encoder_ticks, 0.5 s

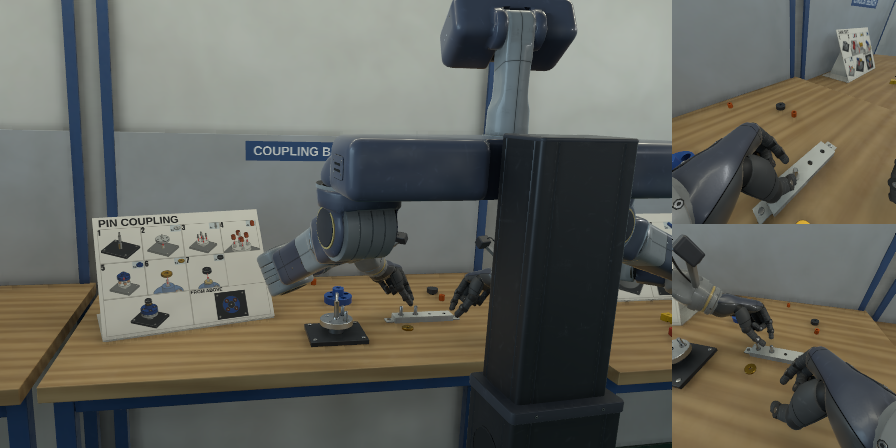R joints 77 66 -107 114 45 -40 70, 471 -167 77, 8 54 -84, 99 -15 0, 15, tips 15 26 125, 15 68 125, 6 43 74, -10 40 66, -21 40 59. L joints 10 63 -76 54 84 -38 15, 610 -102 59, -20 -52 -83, -91 42 -4, 8, tips 15 -30 124, 15 -63 126, 6 -43 74, -10 -40 66, -22 -39 60. Torso joints 603. Base. Camera -728 451 548, 95 -24 -20, -24 -97 3
2926,2798,834,3342,2554,1597,2842,15,15,26,125,15,68,125,6,43,74,-10,40,66,-21,40,59,2165,2769,1189,2658,3008,1610,2214,8,15,-30,124,15,-63,126,6,-43,74,-10,-40,66,-22,-39,60,603,0,0,2048

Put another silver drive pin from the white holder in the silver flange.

2926,2798,834,3342,2555,1597,2842,14,15,26,125,15,68,125,6,43,74,-10,40,65,-21,39,59,2140,2747,1194,2630,3008,1629,2191,0,15,-38,124,17,-52,126,6,-43,75,-10,-40,66,-21,-39,60,603,0,0,2048
